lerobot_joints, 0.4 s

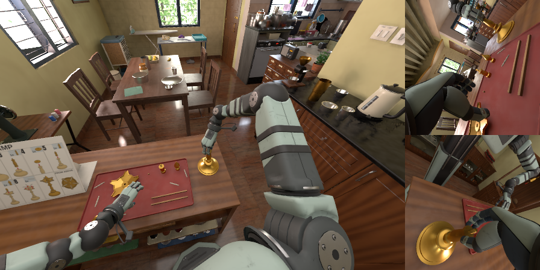R joints 121 23 -4 77 -38 -64 -108, 483 -263 998, 2 0 -100, -47 88 -1, 20, tips 12 22 104, 20 54 105, 5 55 105, -8 34 49. L joints 100 51 35 130 -22 38 -111, 447 112 951, 41 -10 -91, -63 69 -36, 52, tips 13 -7 105, 18 -72 105, 3 -72 105, -10 -72 102. Torso joints 814. Base. Head -27 46. Camera 126 -37 1548, 62 -32 -72, -46 -89 0
{"right_j1.pos": 120.8, "right_j2.pos": 23.2, "right_j3.pos": -4.0, "right_j4.pos": 77.4, "right_j5.pos": -38.0, "right_j6.pos": -63.7, "right_j7.pos": -107.6, "right_grip.pos": 25, "right_thumb_x.pos": 12.1, "right_thumb_y.pos": 22.4, "right_thumb_z.pos": 104.0, "right_index_x.pos": 20.3, "right_index_y.pos": 54.3, "right_index_z.pos": 104.8, "right_middle_x.pos": 4.7, "right_middle_y.pos": 55.4, "right_middle_z.pos": 104.6, "right_ring_x.pos": -8.4, "right_ring_y.pos": 34.0, "right_ring_z.pos": 49.1, "left_j1.pos": 99.6, "left_j2.pos": 51.0, "left_j3.pos": 34.8, "left_j4.pos": 130.2, "left_j5.pos": -21.7, "left_j6.pos": 38.4, "left_j7.pos": -111.3, "left_grip.pos": 65, "left_thumb_x.pos": 12.6, "left_thumb_y.pos": -6.8, "left_thumb_z.pos": 104.7, "left_index_x.pos": 17.8, "left_index_y.pos": -71.7, "left_index_z.pos": 105.1, "left_middle_x.pos": 3.5, "left_middle_y.pos": -71.6, "left_middle_z.pos": 105.3, "left_ring_x.pos": -10.4, "left_ring_y.pos": -72.5, "left_ring_z.pos": 102.2, "t1.pos": 813.5, "forward.pos": 0.0, "left.pos": 0.0, "turn_left.pos": 0.0, "pan.pos": -27.5, "tilt.pos": 45.8}

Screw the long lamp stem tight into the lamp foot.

{"right_j1.pos": 134.0, "right_j2.pos": 31.4, "right_j3.pos": -6.0, "right_j4.pos": 101.3, "right_j5.pos": -23.2, "right_j6.pos": -27.4, "right_j7.pos": -84.2, "right_grip.pos": 6, "right_thumb_x.pos": 16.6, "right_thumb_y.pos": 50.6, "right_thumb_z.pos": 92.9, "right_index_x.pos": 17.9, "right_index_y.pos": 40.1, "right_index_z.pos": 100.0, "right_middle_x.pos": 4.4, "right_middle_y.pos": 40.8, "right_middle_z.pos": 98.5, "right_ring_x.pos": -8.4, "right_ring_y.pos": 34.5, "right_ring_z.pos": 48.0, "left_j1.pos": 99.8, "left_j2.pos": 50.9, "left_j3.pos": 34.8, "left_j4.pos": 130.1, "left_j5.pos": -21.4, "left_j6.pos": 38.4, "left_j7.pos": -110.9, "left_grip.pos": 65, "left_thumb_x.pos": 12.7, "left_thumb_y.pos": -6.6, "left_thumb_z.pos": 104.7, "left_index_x.pos": 17.7, "left_index_y.pos": -71.9, "left_index_z.pos": 105.1, "left_middle_x.pos": 3.4, "left_middle_y.pos": -72.0, "left_middle_z.pos": 105.3, "left_ring_x.pos": -10.5, "left_ring_y.pos": -72.9, "left_ring_z.pos": 102.1, "t1.pos": 812.9, "forward.pos": 0.0, "left.pos": 0.1, "turn_left.pos": 0.0, "pan.pos": -27.5, "tilt.pos": 45.8}
